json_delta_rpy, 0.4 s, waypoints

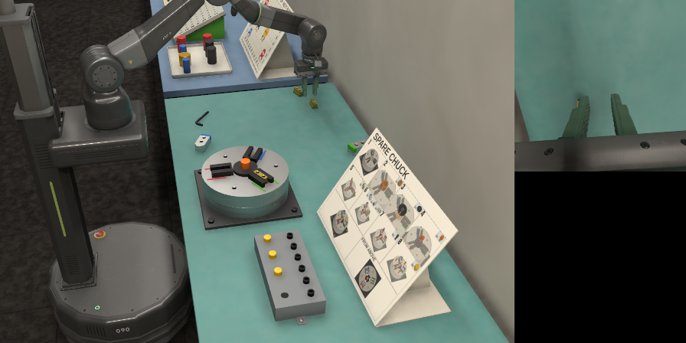R 759 79 93, 0 0 -100, -100 -5 0, 27. Base. Camera 220 -1663 1051, 16 80 -59, 98 -20 0

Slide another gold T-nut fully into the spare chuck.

{"arm": {"position": {"x": 34.9, "y": 59.3, "z": -24.8}, "rotation": {"roll": 0.2, "pitch": -0.1, "yaw": -3.1}}}
